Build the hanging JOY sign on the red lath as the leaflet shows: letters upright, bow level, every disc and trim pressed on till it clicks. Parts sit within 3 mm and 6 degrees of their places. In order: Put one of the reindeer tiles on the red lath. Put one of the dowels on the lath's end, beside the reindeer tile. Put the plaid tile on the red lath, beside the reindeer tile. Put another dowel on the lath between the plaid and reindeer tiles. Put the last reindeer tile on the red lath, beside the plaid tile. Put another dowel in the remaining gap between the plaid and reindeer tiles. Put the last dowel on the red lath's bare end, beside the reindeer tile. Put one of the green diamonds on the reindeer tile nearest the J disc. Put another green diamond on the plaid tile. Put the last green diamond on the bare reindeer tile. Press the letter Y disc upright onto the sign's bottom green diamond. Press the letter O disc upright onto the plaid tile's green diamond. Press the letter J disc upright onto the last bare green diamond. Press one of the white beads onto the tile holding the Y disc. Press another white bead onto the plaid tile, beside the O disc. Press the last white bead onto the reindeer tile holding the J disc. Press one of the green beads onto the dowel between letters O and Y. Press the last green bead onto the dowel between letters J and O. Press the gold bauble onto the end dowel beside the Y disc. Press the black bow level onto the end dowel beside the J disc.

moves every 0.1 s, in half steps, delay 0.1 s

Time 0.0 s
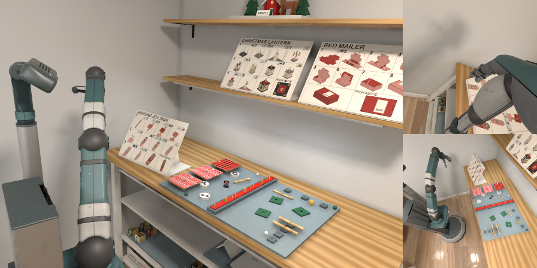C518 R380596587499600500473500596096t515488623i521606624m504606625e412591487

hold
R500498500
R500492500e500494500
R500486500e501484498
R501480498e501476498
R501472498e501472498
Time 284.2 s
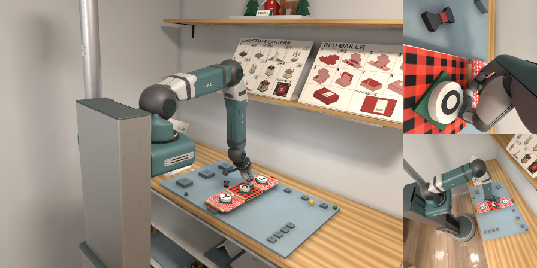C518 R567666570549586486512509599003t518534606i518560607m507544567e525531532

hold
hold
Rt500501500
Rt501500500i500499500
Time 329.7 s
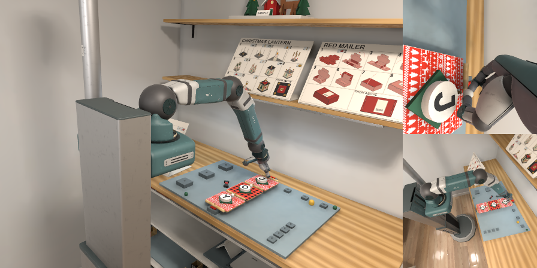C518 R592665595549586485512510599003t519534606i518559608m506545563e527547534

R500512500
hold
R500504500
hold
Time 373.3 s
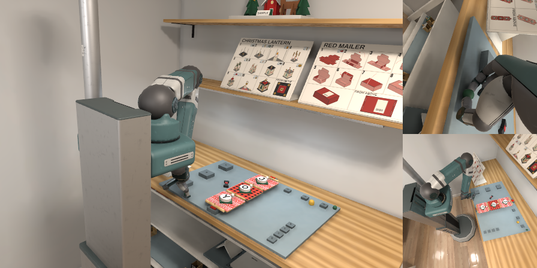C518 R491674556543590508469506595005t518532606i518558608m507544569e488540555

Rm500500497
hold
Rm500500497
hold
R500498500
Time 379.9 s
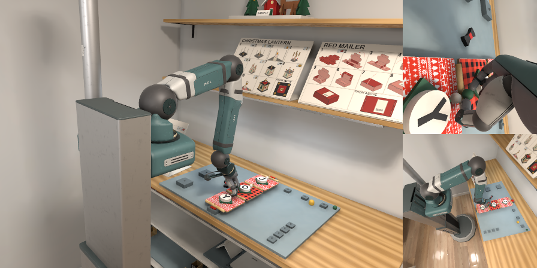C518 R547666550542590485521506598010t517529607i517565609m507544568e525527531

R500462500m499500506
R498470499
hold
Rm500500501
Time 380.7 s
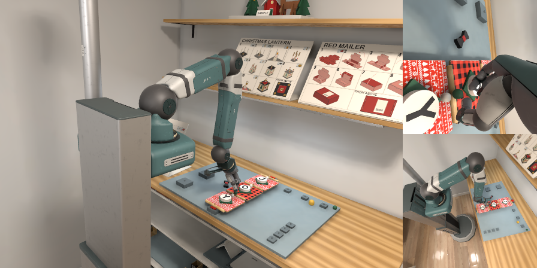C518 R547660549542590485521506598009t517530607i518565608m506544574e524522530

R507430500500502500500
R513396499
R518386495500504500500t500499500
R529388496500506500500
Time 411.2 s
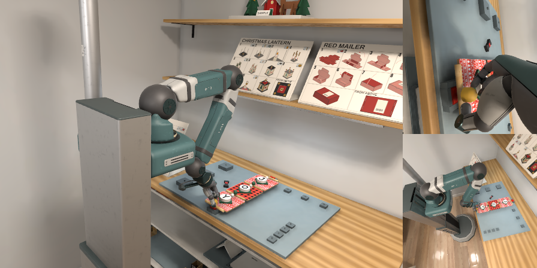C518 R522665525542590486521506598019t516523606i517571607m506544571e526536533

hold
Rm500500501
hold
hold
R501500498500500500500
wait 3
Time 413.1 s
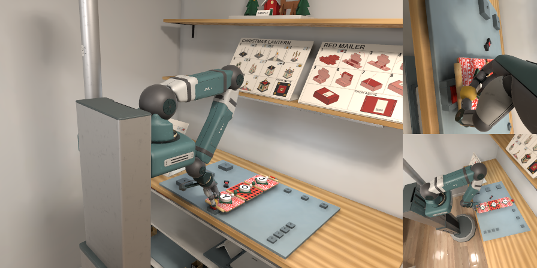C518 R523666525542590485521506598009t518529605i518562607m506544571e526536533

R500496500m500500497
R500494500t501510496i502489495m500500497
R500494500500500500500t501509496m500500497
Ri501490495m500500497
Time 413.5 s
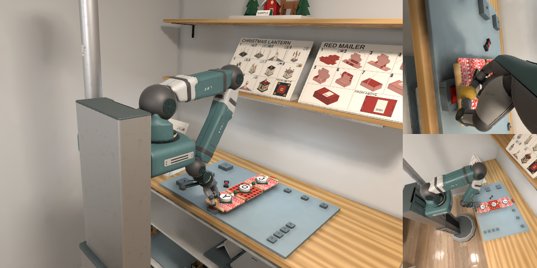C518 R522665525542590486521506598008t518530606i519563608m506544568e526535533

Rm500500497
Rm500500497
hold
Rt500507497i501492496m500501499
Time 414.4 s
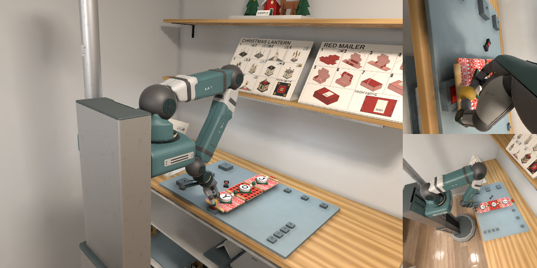C518 R522665525542590486521506598013t518527607i518566608m506544564e526536533

Ri500502500m500500501
Rt500500499m500500505
Rm500500506
R500498500t499497500i499504500m500500506
R500478500m500500505
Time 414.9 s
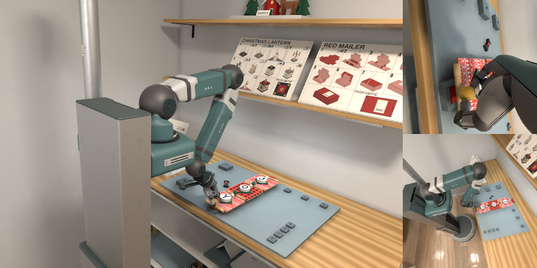C518 R522665525542590486521506598015t518526606i518567608m506544569e526535533

R504458505502504504500
R515454535506518516500m500500502
R526462567510532531500
R533474589515540538500m500500501
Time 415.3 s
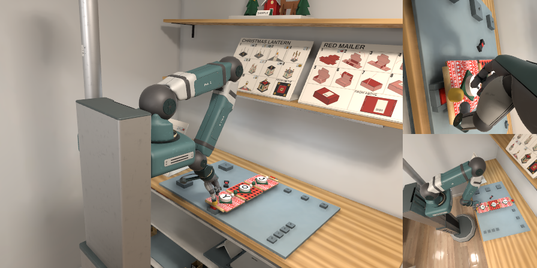C518 R524658529534593485528505596020t517523607i517571608m506543574e522521531

R534484595518546537500
R535492597520548534500
R535494597523548530500
R535500597527548528500
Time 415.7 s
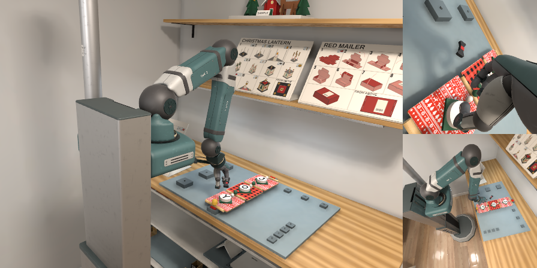C518 R530655549504600492556504583020t517523607i517571608m506543574e517513531

R533504596529548525500
R531510592533546523500
R529516588536544522500
R526530582538542519500
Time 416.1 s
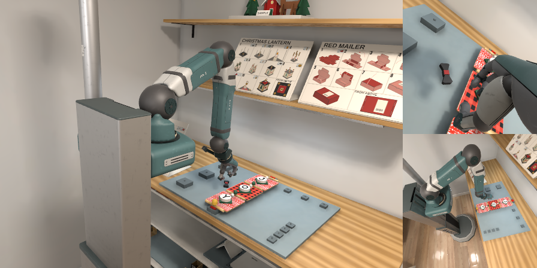C518 R536656570487598515580502560020t517523607i517571608m506543574e516519535

R524542570536538518500
R515532542525524510500
R507512515
hold
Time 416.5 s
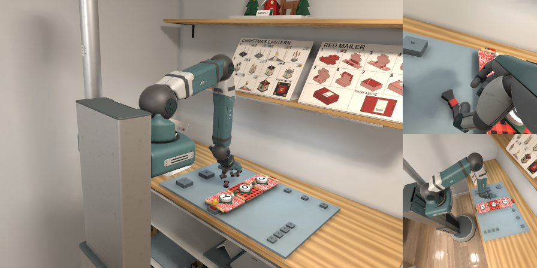C518 R540662583483591537591501541020t517523607i517571608m506543574e517528539

hold
R493524510500496500500
R487544522500494500500
R489546519
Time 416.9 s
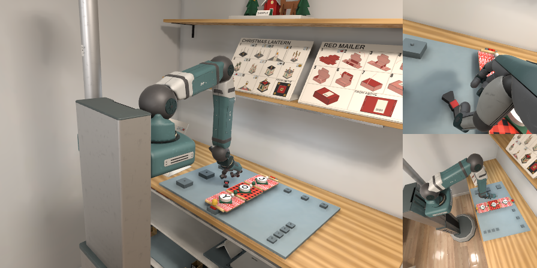C518 R539665584483591537591500542020t517523607i517571608m506543574e517533540

R495532507
R500526500
R501524498
hold
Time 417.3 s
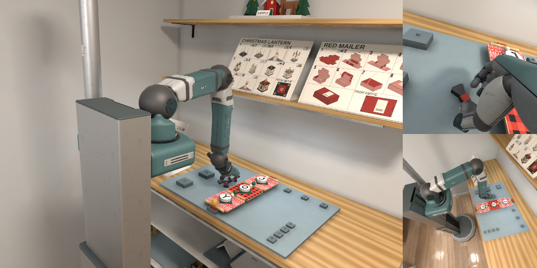C518 R538672586482591537590500543020t517523607i517571608m506543574e517539542

R500506500
hold
R501500498
Rt501505500i501495500
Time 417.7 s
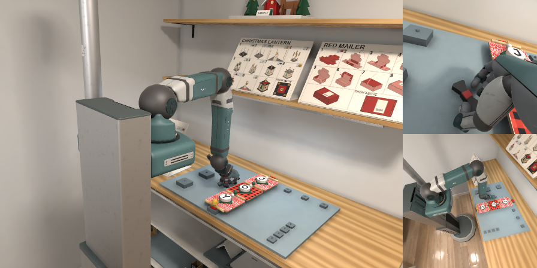C518 R538674586482591537590500543020t517523607i517571608m506543574e517540542

hold
Rt500504500i500495500
Rt500502500i501495500
Ri501495500
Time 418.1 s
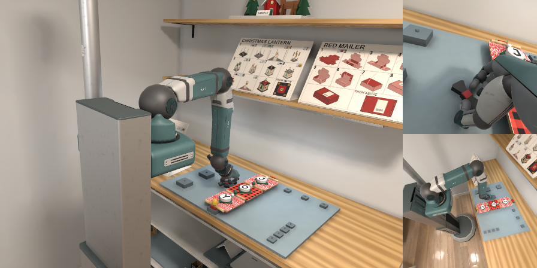C518 R538674586482591537590500543012t518527607i517566608m506543574e517540542

Rt500502500i501495500
Rt500503500i500495500
Rt500504500i500495500
Rt500504500i500495500
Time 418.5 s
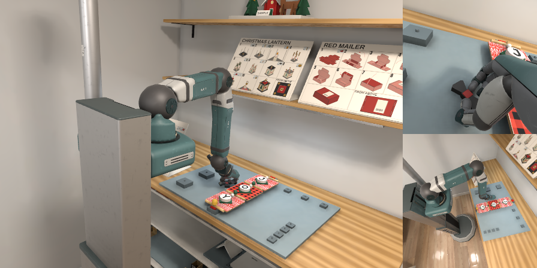C518 R538674586482591537590500543007t518530607i518560608m506543574e517540542

Rt500499499i500499499
Rt500501498i500498498m500500499
Rt501502498i501497498m500500497
Rt501504499
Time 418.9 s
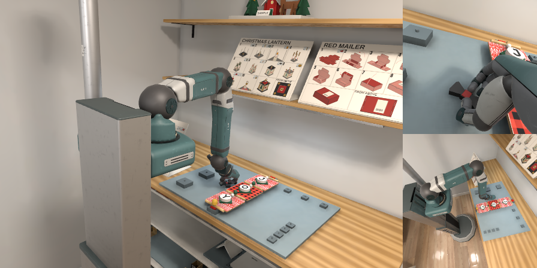C518 R538674586482591537590500543005t517531606i518558607m506543574e517540542

Rm500500497
Ri500496499m500500497
Rm500500497
R500500500498498499500m500500497
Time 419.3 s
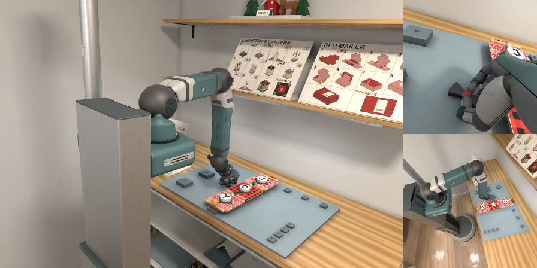C518 R538673586482591537590500543004t518532607i518558608m506544570e517540542

R500500503487486494500
R499500504479474488500m500500497
R498498506474466484500
R498498506475464483500
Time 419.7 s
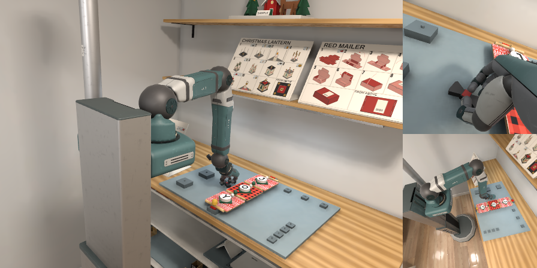C518 R538673586484595526584499554003t519532607i518558608m507544566e516537542

R499500504477462481500t499502498m500501499
R499500504478462480500
R498498503480462479500
R498498503484464481500
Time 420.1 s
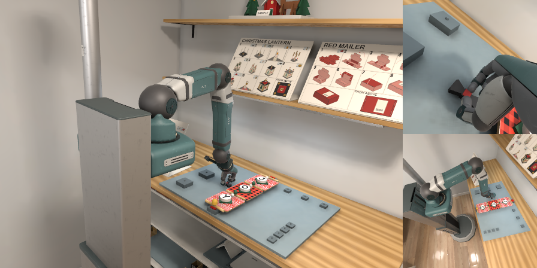C518 R539673586493600507566500575004t518533607i518558608m507544565e515535542

R499500502489476488500
hold
hold
hold
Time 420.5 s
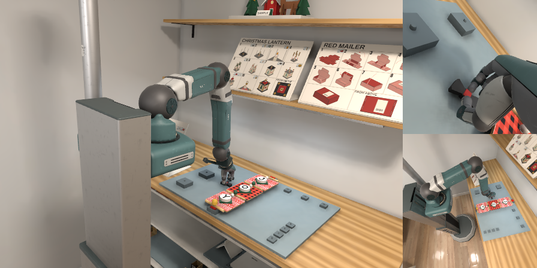C518 R539673586500600500555500583004t518533607i518558608m507545565e514535542

Rt500501499i501498499
Rt501500500i500499500
R500500500t500498500i500502500
Rt499495500i499505500
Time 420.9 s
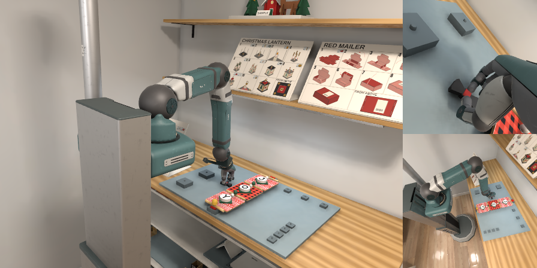C518 R539673586500600500556500583004t519532607i518559608m507545565e514535542

Rt499494500i499508500m500499502
Rt499497500m500499505
Rm500500506
Rt500501500i500500499m500500506
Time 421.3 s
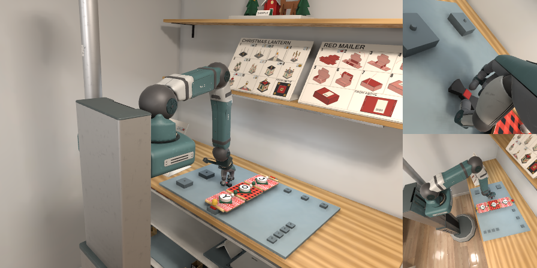C518 R539673586500600500556500583013t518527607i517566608m507544569e514535542

Rm500500504
Rm500500503
hold
hold
R499498502504508505500
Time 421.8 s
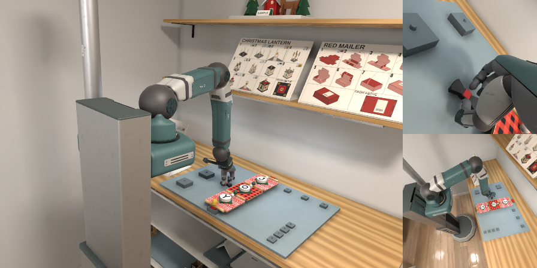C518 R539673586500600500556500583012t518528607i517566608m507544574e514535542

R499496502507514507500
hold
R500500500
hold
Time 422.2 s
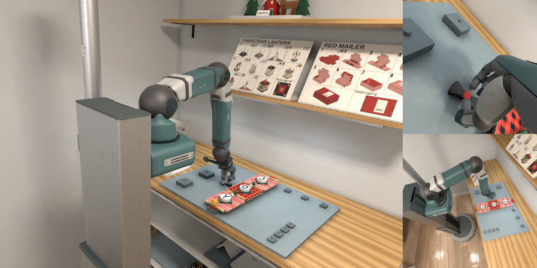C518 R538673586497600503560499580012t518528607i517566608m507544574e514535542

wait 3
Rt500505500i501495500
R498500499
Ri501495500
Ri500495500
Rt500502499i500495500
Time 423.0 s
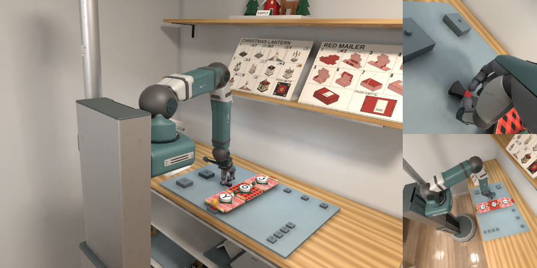C518 R538673586497600503560499580005t518532607i518560608m507544574e514535542

Ri500495500
R500500500t500499499i500499499
Rt500502498i500498498m500500498
Rt500503498i500497498m500500497
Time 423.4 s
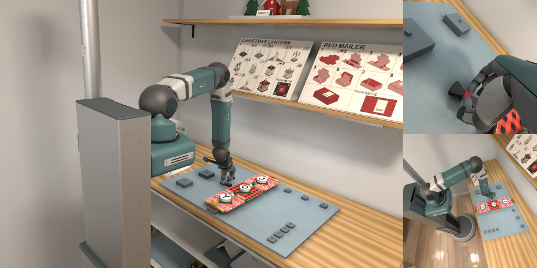C518 R538673586497600503560499580004t518532606i518558608m507544574e514535542

Rt501504498i501496498m500500497
R499500502495490494500i501495498m500500497
R499498502491480489500t500504498m500500497
R499498502494484491500m500500497
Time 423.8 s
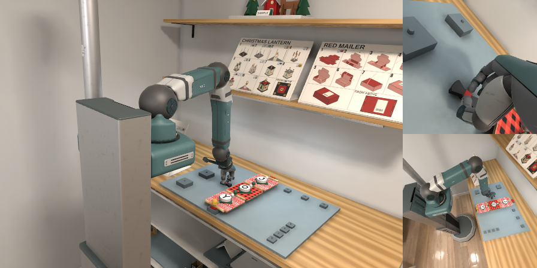C518 R538673586500600500555500584003t519533606i518558608m507544569e514535543

R500500500
Rm500500497
hold
R500498500
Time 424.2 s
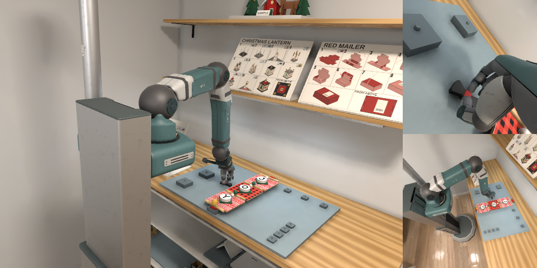C518 R538673586502600499553500585003t518533607i518558608m507544566e514535543

R500492500m500500497
R500484500
R501472498
R509460501
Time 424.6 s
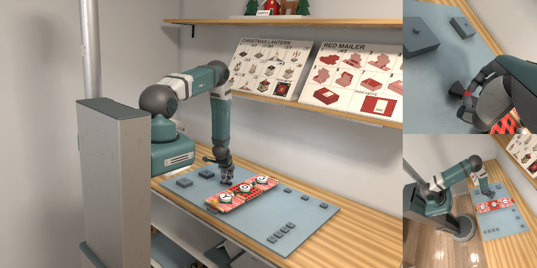C518 R538670586502600499553499585003t518533607i518558608m507544563e513532542

R543450508498504499500
R581444517500510500500
R606454523500514500500
R619468525500516500500
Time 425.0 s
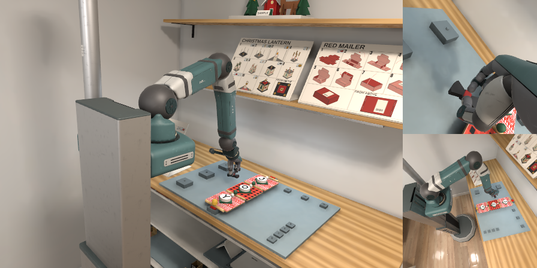C518 R552660589502600499558500582003t518533607i518558608m507544563e517526538

R625482524498514499500
R625490524498514499500
R625496524501512498500
R623502523501512498500
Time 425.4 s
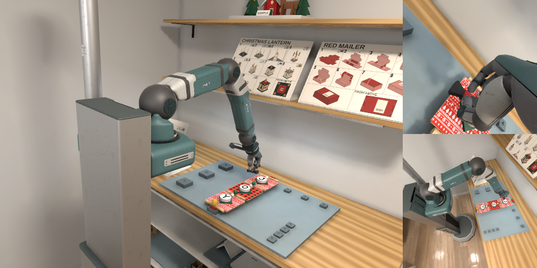C518 R577657595502600498565500576003t518533607i518559608m507544563e525533534

R605516517501510498500
R578526513501506498500
R543522508
R516510501
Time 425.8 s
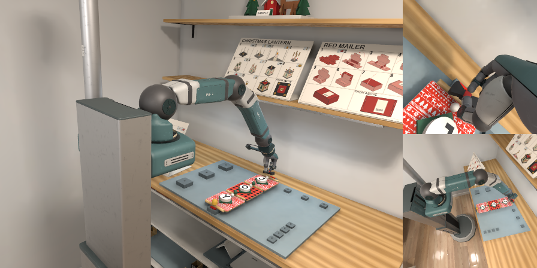C518 R594661598502600498569500572003t518533607i518559608m507544563e529547532

R501502498501500498500
hold
hold
Rt499503499i501494497m500501499
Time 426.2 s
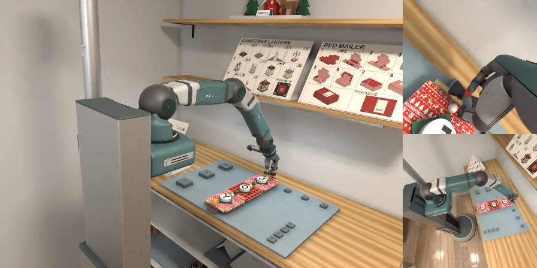C518 R594661598503600498569500572003t518533607i518559608m507544563e529548532

hold
hold
R500500503
hold
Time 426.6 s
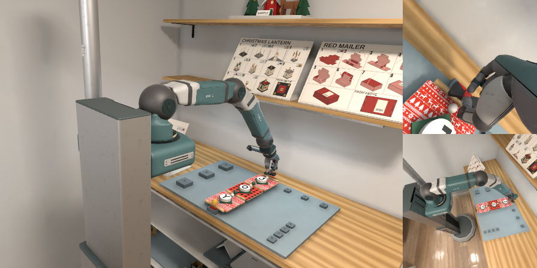C518 R594661598503600498569499572004t518532607i518558608m507545562e529548532

R500500500
hold
R500500500502504504500
R500500500502514511500
R500500500502516514500
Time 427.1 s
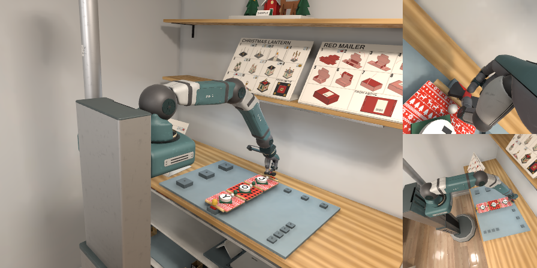C518 R594661598501600499571500571004t517532607i518558608m507545562e529548532

hold
R500502500
R500504500
R500508500
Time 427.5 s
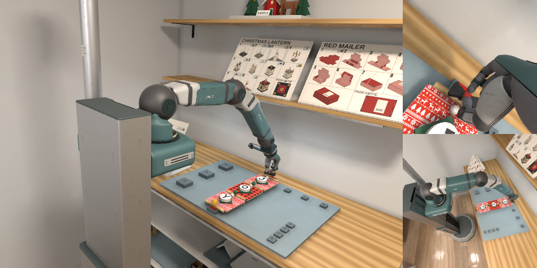C518 R594661598496600500575503566004t517532607i518558608m507545562e530549531

R500508500
R500508500
R500510500
hold
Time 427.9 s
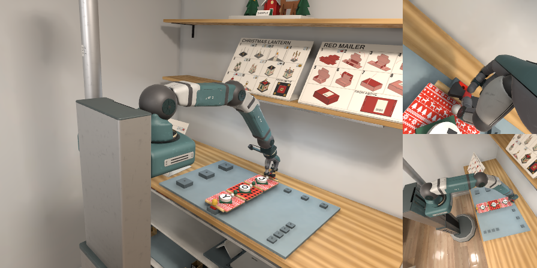C518 R594663598496600500575503566004t518532607i518558608m507545562e530551531

hold
R500502500
hold
hold
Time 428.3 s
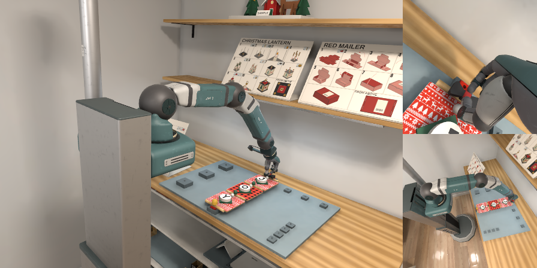C518 R594664598496600500575503566004t517532607i518558608m507545562e530552531

hold
R500504500t501508496i502492496m500500502
R500508500t501513493i502488493
Rt502514492i503486491m500500501
